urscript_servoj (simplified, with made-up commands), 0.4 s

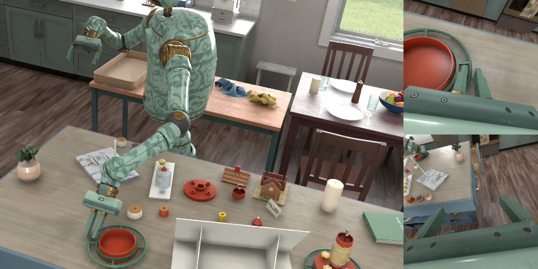R joints 40 43 -28 133 -131 80 -27, 433 -87 1054, 35 76 -54, 91 -41 1, 110. L joints 11 65 -4 56 -157 46 37, 407 814 844, 37 62 -70, 86 -51 0, 16. Torso joints 321. Base. Camera 423 1928 1855, -25 -83 -50, -97 22 11
right: servoj([0.6919, 0.7513, -0.4880, 2.3221, -2.2859, 1.3920, -0.4789])
right: rq_move(0)
left: servoj([0.1893, 1.1352, -0.0677, 0.9763, -2.7319, 0.7965, 0.6439])
left: rq_move(219)
set_torso([0.321])
set_base([0.000, 0.000, 0.0000])

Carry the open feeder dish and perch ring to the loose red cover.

left: servoj([0.1283, 1.1837, -0.0383, 1.0361, -2.7061, 0.8298, 0.6599])
set_base([0.000, 0.000, 0.0001])
